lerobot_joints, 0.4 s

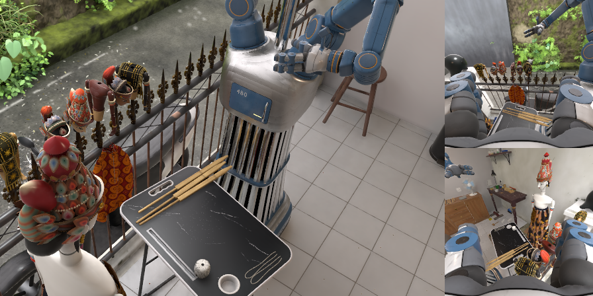R joints 72 13 15 96 58 91 -28, 379 -429 1397, 63 75 -21, 74 -66 -13, 115, tips 0 -72 116, 15 70 117, -15 70 117. L joints 33 15 10 100 55 91 -33, 429 198 1437, 11 -98 -15, -99 -10 -4, 115, tips 0 72 116, 15 -71 117, -15 -71 117. Torso joints 391. Camera 1500 565 2086, -65 -32 -68, -53 84 11
{"right_j1.pos": 71.6, "right_j2.pos": 12.7, "right_j3.pos": 15.1, "right_j4.pos": 96.2, "right_j5.pos": 57.8, "right_j6.pos": 90.8, "right_j7.pos": -27.7, "right_grip.pos": 100, "right_thumb_x.pos": 0.0, "right_thumb_y.pos": -71.6, "right_thumb_z.pos": 115.8, "right_index_x.pos": 15.3, "right_index_y.pos": 70.4, "right_index_z.pos": 117.4, "right_middle_x.pos": -15.3, "right_middle_y.pos": 70.4, "right_middle_z.pos": 117.4, "left_j1.pos": 32.6, "left_j2.pos": 14.7, "left_j3.pos": 9.6, "left_j4.pos": 99.8, "left_j5.pos": 55.0, "left_j6.pos": 90.8, "left_j7.pos": -33.3, "left_grip.pos": 100, "left_thumb_x.pos": 0.0, "left_thumb_y.pos": 72.0, "left_thumb_z.pos": 115.6, "left_index_x.pos": 15.2, "left_index_y.pos": -70.7, "left_index_z.pos": 117.3, "left_middle_x.pos": -15.2, "left_middle_y.pos": -70.7, "left_middle_z.pos": 117.3, "t1.pos": 390.6}

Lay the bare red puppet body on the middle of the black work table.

{"right_j1.pos": 71.6, "right_j2.pos": 12.3, "right_j3.pos": 15.2, "right_j4.pos": 95.9, "right_j5.pos": 57.9, "right_j6.pos": 91.0, "right_j7.pos": -27.2, "right_grip.pos": 100, "right_thumb_x.pos": 0.0, "right_thumb_y.pos": -71.6, "right_thumb_z.pos": 115.8, "right_index_x.pos": 15.3, "right_index_y.pos": 70.4, "right_index_z.pos": 117.4, "right_middle_x.pos": -15.3, "right_middle_y.pos": 70.4, "right_middle_z.pos": 117.4, "left_j1.pos": 32.7, "left_j2.pos": 14.4, "left_j3.pos": 9.8, "left_j4.pos": 99.4, "left_j5.pos": 55.1, "left_j6.pos": 91.0, "left_j7.pos": -32.7, "left_grip.pos": 100, "left_thumb_x.pos": 0.0, "left_thumb_y.pos": 72.0, "left_thumb_z.pos": 115.6, "left_index_x.pos": 15.2, "left_index_y.pos": -70.7, "left_index_z.pos": 117.3, "left_middle_x.pos": -15.2, "left_middle_y.pos": -70.7, "left_middle_z.pos": 117.3, "t1.pos": 348.7}
